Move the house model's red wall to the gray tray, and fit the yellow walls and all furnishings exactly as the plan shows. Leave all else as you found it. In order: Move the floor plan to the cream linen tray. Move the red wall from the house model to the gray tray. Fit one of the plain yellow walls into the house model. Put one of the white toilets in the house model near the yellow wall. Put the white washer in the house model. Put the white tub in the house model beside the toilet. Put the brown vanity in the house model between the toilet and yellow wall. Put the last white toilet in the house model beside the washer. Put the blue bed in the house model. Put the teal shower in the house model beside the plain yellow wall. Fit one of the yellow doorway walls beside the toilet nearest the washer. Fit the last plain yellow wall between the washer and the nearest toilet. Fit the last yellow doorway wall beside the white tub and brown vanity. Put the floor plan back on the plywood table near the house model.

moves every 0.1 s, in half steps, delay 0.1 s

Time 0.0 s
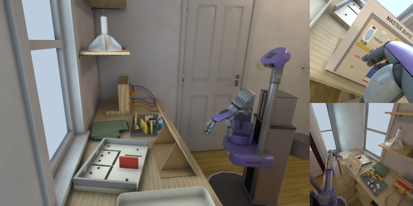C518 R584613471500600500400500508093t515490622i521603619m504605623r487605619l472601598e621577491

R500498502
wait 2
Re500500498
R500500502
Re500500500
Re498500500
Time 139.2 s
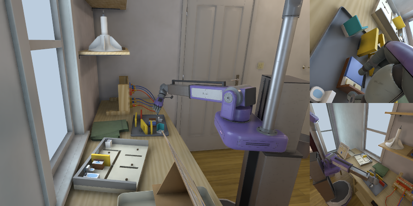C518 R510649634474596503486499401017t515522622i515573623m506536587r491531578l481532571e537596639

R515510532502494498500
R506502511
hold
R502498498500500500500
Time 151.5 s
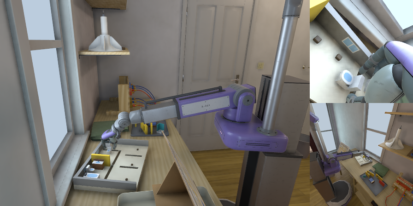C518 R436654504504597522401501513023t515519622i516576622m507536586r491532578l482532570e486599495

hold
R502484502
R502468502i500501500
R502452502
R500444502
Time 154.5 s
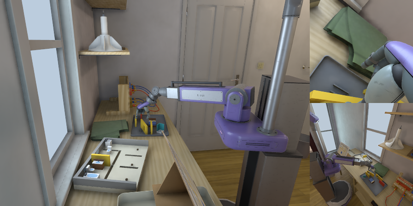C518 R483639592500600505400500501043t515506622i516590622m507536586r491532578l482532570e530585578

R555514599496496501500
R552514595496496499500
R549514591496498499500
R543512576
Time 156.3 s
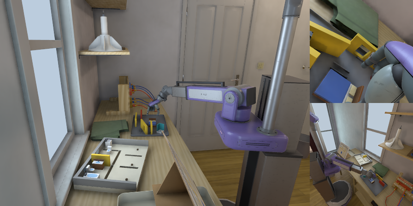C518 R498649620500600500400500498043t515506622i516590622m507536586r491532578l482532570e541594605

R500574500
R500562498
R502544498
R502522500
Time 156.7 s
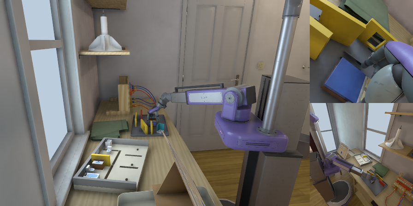C518 R498662620500600500400500498043t515506622i516590622m507536586r491532578l482532570e541605605

hold
hold
hold
R500498498t500503500i500497500
Rt500504500i500495501
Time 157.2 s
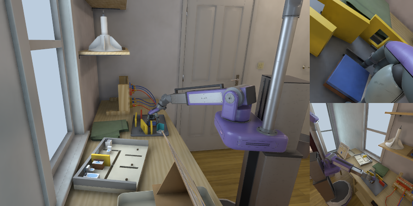C518 R498663620500600500400500498042t515506622i516589622m507536586r491532578l482532570e541606605

hold
Ri499496500
Ri499496500
Rt500501500i500495500
Rt500502500i500493500
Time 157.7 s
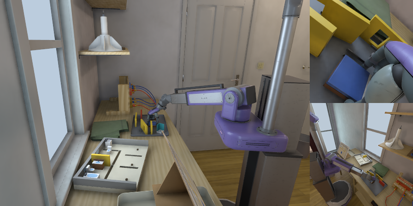C518 R498663620500600500400500498035t515510622i515583623m507536586r491532578l482532570e541606605

Rt500503500i500497500
Ri500495500
Rt500506499i500493500m500498496r500499496l501499497
hold
Rt500507499i501491500m500498496r500499496l502499496
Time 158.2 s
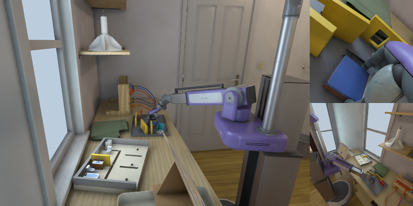C518 R498663620501600500400501498032t515511622i515581623m507535584r491531576l482532568e541606605

Rt500505500i501490500m500498496r500499496l502499496
Rm500498496r500499496
Rm500499496r500499496l501500497
R502496500t500506499m500500497r500499496
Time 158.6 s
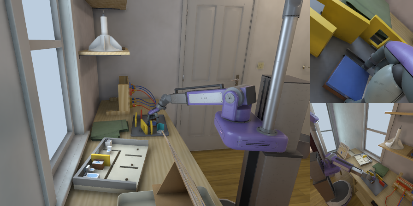C518 R498663620501600500400501498031t515510622i515580623m507533579r492530572l483531563e540606605

R502480500
R500458500m500500497r500500496l500500499
R500430500
R500410498
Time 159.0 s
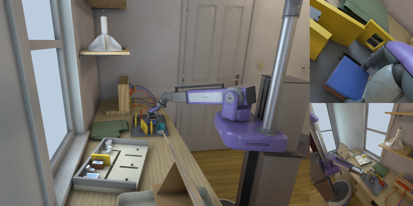C518 R498653620500600500400500498031t515510622i515580623m507533575r492530569l483531561e541599605

R502410498
R502424500
R500456500
hold
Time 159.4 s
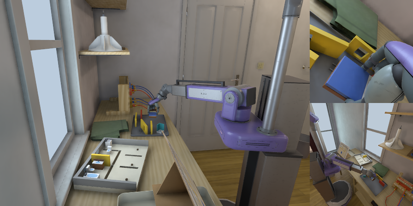C518 R498640620501600500400501498031t515510622i515580623m507533575r492530569l483531561e541587605

hold
hold
R502498500
hold
hold
R502498500
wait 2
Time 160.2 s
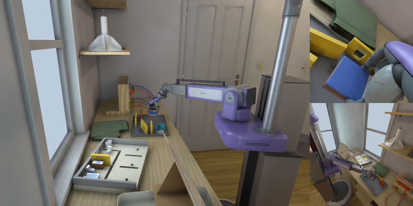C518 R498640620500600500400500498031t515510622i515580623m507533575r492530569l483531561e541587605

hold
R489494469500508500500
R478490437500516500500
R469486410500524500500
R463486399500530500500
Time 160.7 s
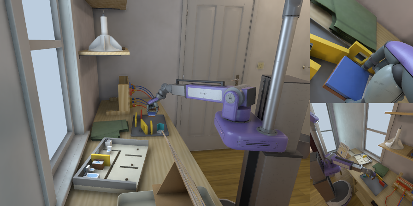C518 R495639612501600500400501505031t515510622i515580623m507533575r492530569l483531561e539586593

R460486393500532500500
R462484393500534500500
R464484392498536500500
R464486392498538502500
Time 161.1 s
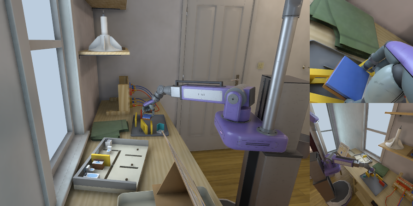C518 R487637590501600500404501528031t515511622i515580623m507533575r492530569l483531561e534583568

R467490394498538502500
R470490391498538500500
R475492395498538500500
R477492396498540500500
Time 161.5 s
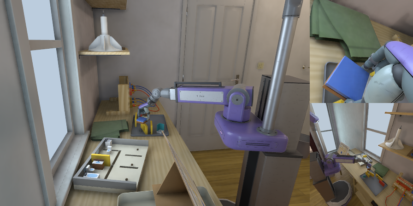C518 R480634565500600499417501556031t515511622i515580623m507533575r492530569l483531561e528582544

R479494396498540500500
R481496396498540500500
R483496397498540500500
R485496397498540500500
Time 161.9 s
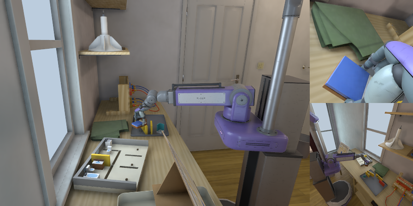C518 R476634546500600498433501575031t515511622i515580623m507533575r492530569l483531561e521581522

R489498396498538500500
R491500394498538500500
R493502394498538500500
R494504391498540500500
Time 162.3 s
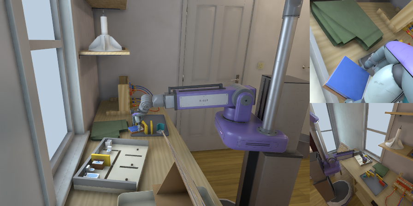C518 R473634522499600499460501591031t515511622i515580623m507533575r492530569l483531561e514581500

R498504389498540500500
R500506387498538500500
R502506388498536498500
R504508388496534499500
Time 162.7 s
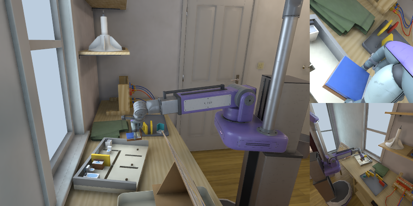C518 R473635501497600499483500599031t515511622i515580623m507533575r492530569l483531561e506583478

R505508392496532499500
R504508398496528499500
R502506415498522498500
R504506435498516498500
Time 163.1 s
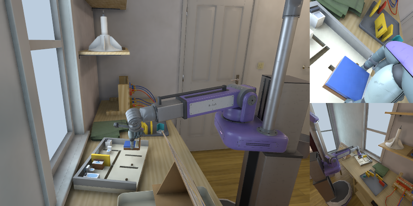C518 R474637477497600499506501600031t515511622i515580623m507533575r492530569l483531561e501584459

R502502465498510498500
hold
hold
hold
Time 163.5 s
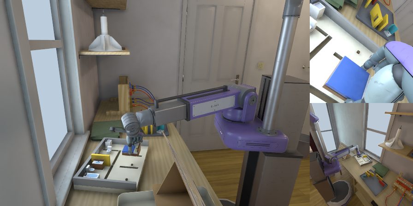C518 R474637472497600499510501599031t515511622i515580623m507533575r492530569l483531561e499584455

hold
hold
R501498504
hold
hold
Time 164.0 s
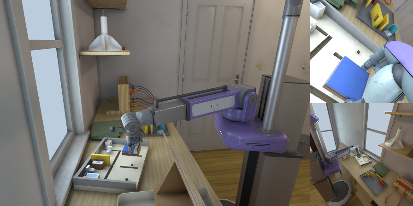C518 R474637473498600498510502599031t515511622i515580623m507533575r492530569l483531561e499584455

hold
R502524502
R502550502500500502500
R502564502
R502560502500498502500
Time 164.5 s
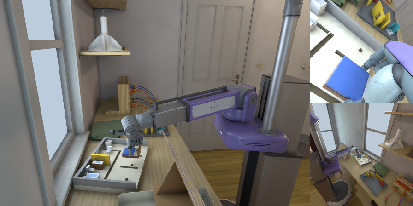C518 R474646473497600499510501599031t515511622i515580623m507533575r492530569l483531561e499592455

R502550502
R502536502500500502500
R502518502
hold
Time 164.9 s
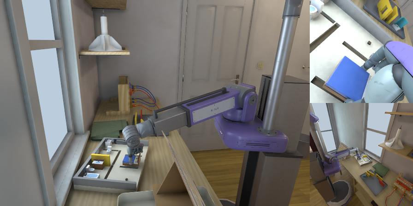C518 R474655473496600499510501600031t515511622i515580623m507533575r492530569l483531561e500599455

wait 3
R502498502
R502500502500500498500
R500502502
R500504502
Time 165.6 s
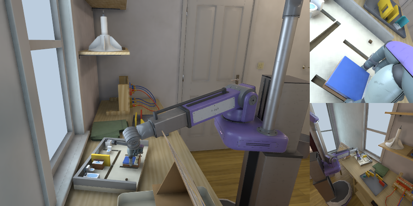C518 R474655473497600499510501600031t515511622i515580623m507533575r492530569l483531561e499599455

R502506502
R502506502
R502504502
R500504502
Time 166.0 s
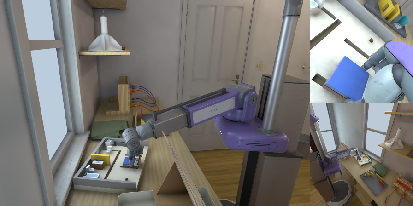C518 R474656473497600499510501600031t515511622i515580623m507533575r492530569l483531561e499601455

R500504502
hold
R502500502
hold
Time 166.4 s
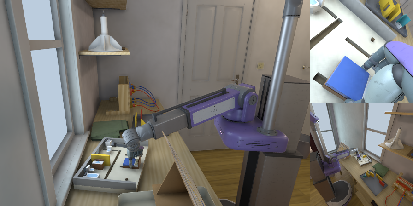C518 R474657473497600499510501600033t516509622i515582623m507533575r492530569l483531561e499601455

hold
Rt500505499i500493500
Rt500502500i500498500r500500499
Rt500499500i500501500r500500501
Rr499500500
Rt500499500r500500499
Rt500499500i500501500r500500499
Rt500497500i500503500
Rt500493499i500508499m500501504r500500502l500500502
Rt500492500i501510499m500502507r500500505l500500504
Rt499495500i500507499m500502508r500500505l500500505
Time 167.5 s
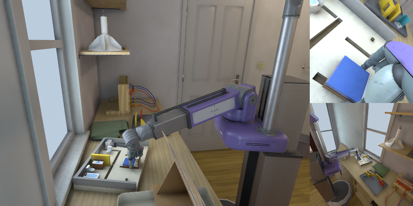C518 R474657473497600499510501600044t516503622i515589622m507534578r492530571l482531563e499601455

Rt499499500m500502507r500500504l500500505
Rt500501500m499502505r500501503l500500504
Rr500501503l500501502
Rl500501502
Rm500500501r499501502l500501502
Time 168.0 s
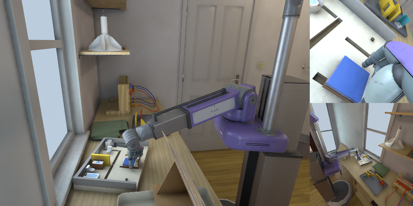C518 R474657473497600499510501600047t515502622i515592622m506536586r491531578l482531569e499601455

Rl500501503
Rl500501502
hold
R502488502
R502472502
R500454502
R500438502
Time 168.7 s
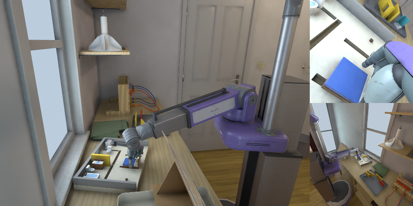C518 R474652473497600499510501600047t515502622i515592622m506536587r491531579l482532570e499597455

R500432502
R502436502
R502454502
hold
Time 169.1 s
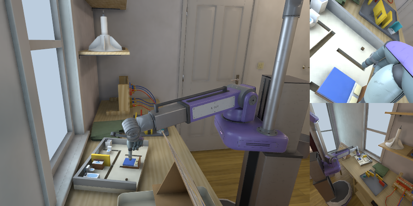C518 R474641473497600499510501600047t515502622i515592622m506536587r491531579l482532570e500587455

hold
hold
R511496529500502500500t500503500i500497501
R522492559500504500500t500506500i500493501
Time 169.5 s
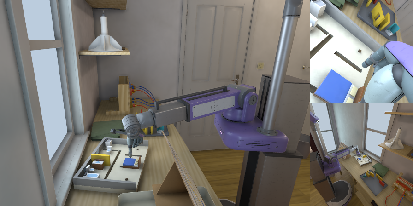C518 R474640473497600499510501600047t515502622i515592622m506536587r491531579l482532570e500586457

R532488586500508500500t500510500i500490501
R536488597500508500500t500510500i500489501
R539490601500510500500t500508500i500489501
R539490603502512500500t500505500i500489500
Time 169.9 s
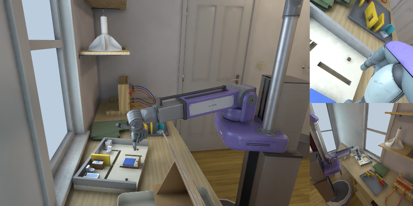C518 R481638491497600499515502599032t515512622i515581623m506536587r491531579l482532570e506584473

R539492603502512500500t500504500i500490500
R537492603502512498500t500505500i500494500
R537494603502512498500t500507500i500494500
R537496605502512498500t500508499i500493499
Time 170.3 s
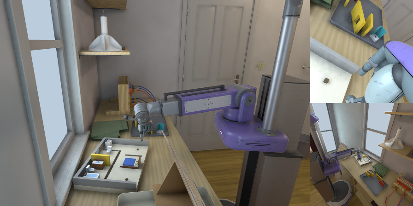C518 R488637512498600499523501597021t515518622i515571623m506536587r491531579l482532570e512583491

R539500603502514500500t500508499
R539500603502514500500t500509500
R537502603500514500500t500503500
R537504605500514498500t500503500i500501500
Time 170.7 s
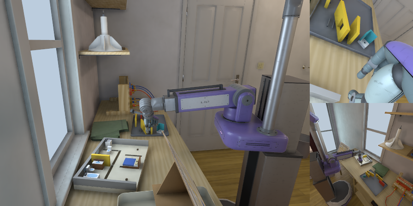C518 R496637533498600500532501595008t515528622i516564622m506536587r491531579l482532570e517583508

R539506603502512498500t500503500
R539508601502512500500
R537510603502512500500i500503501
R537512603502512498500t500504499i500501500m500500499r500500499l501500500
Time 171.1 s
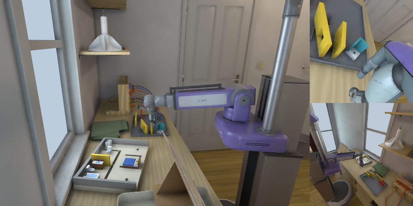C518 R505638557499600499542501591005t516531622i516565622m506536587r491531579l482532570e522585525

R537512603502512498500t499500500i499504501m500501500
R537514601502512500500i500499500m500500501l500500501
R536514597502510500500m500500501
R533514592502510500500t500502500
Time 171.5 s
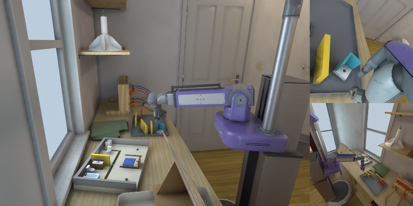C518 R512641577499600499549501587005t515531622i515567623m506536587r491532578l482532570e525587543

R527512577502508498500t501508498i501492499m500499497r500499497l501500498
R520510558t500499500i500498500m500500499r500500499l501501500
R511504533502502500500
R506500511m500500501r500500501
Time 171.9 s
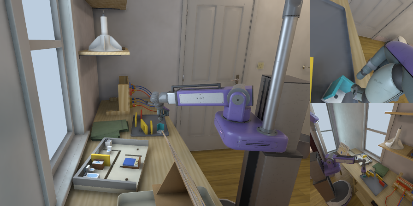C518 R516643589500600499552500585000t515535621i516562622m506536586r491531577l482532569e527589553

Rm500500501
hold
R500500500
hold
hold
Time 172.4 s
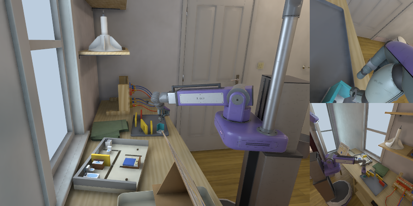C518 R517643590500600500552500585004t515531622i516564622m506536587r491531579l482532570e527589553

R500500498
hold
hold
hold
R500522502
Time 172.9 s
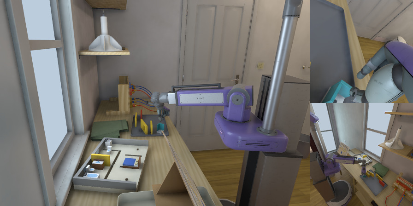C518 R517644590500600500552500585004t515531622i516564622m506536587r491531579l482532570e527589553

R502546502500502500500
R502550502
R502538502
R502522502
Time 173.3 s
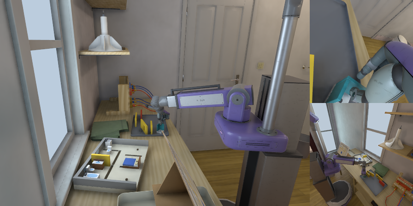C518 R517653590500600500553500585004t515531622i516564622m506536587r491531579l482532570e527597553

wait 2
R500498500
hold
Rt500504500i500497499
Rt500505500i500495499
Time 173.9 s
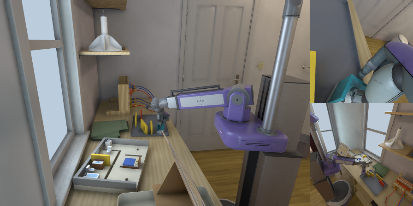C518 R517654590500600500553500585004t515531622i516563622m506536587r491531579l482532570e527597553

Rt500505500i500498500
Rt500504500i499503501
Rt500504500i499503500
Rt500504500i500498500
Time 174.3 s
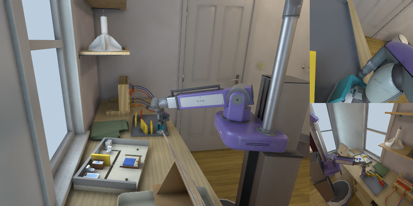C518 R517654590500600500553500585000t515537622i516563622m506536587r491531579l482532570e527597553

Rt500504500i500498500
Rt500504500i500501500
Rt500505500i500501500
Ri501497499
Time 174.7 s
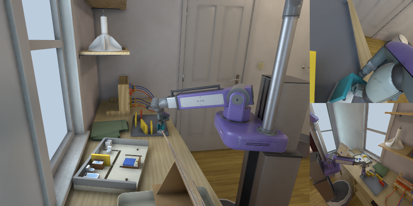C518 R517654590500600500553500585000t515540623i516562622m506537587r491531579l482532570e527597553

hold
Ri500502500
Rt500503498i499509501
Rt500507497i499505501m500498497r500499497l501499499
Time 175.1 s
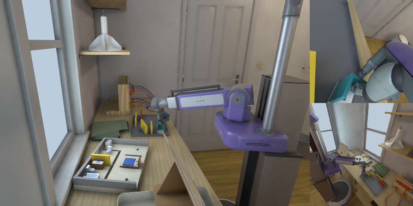C518 R517654590500600500553500585000t516540623i516565622m506537587r491531579l482532570e527597553

Rm500498496r500499496l501499497
Rm500498496r500499496l501499496
Rt499502500i499503500m500500501r500500501l500501502
Ri500499500r500501502
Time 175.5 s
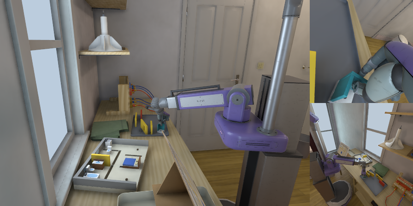C518 R517654590500600500553500585000t516542622i515566623m506537586r491531577l482532568e527597553

Ri500499500
Ri500499500
R502494500i500498500
R502478500
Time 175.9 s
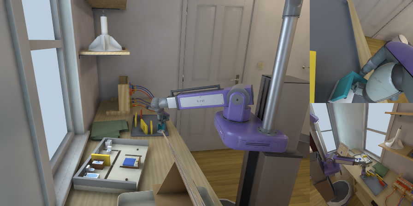C518 R517653590500600500553500585000t516541623i515565623m506537586r491532578l482532570e527597553

R500456500
R500430500i500497499
R500414500i501495499
R502414500t499501499i500498499
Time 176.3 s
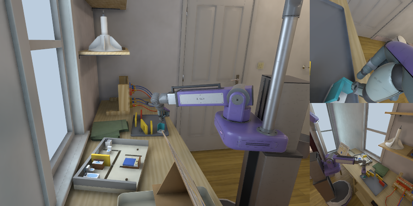C518 R517640590500600500553500585000t516541623i516561622m506537587r491532578l482532570e527587553

R502428502i499503500
R502458502i499504501
Rt499500499i499505501
R500498500
